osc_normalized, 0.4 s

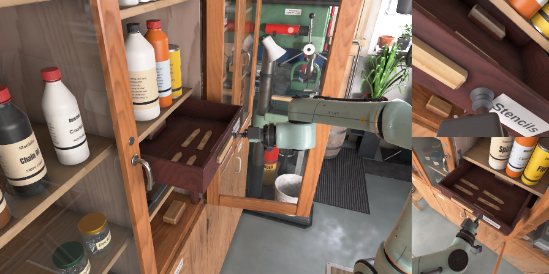R 720 -227 1402, 98 12 -14, 18 -63 76, 40. Camera 523 510 1856, 30 -80 -52, -94 -35 0

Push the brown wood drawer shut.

[0.437, -0.002, -0.001, 0.002, -0.003, -0.029, -1.00]
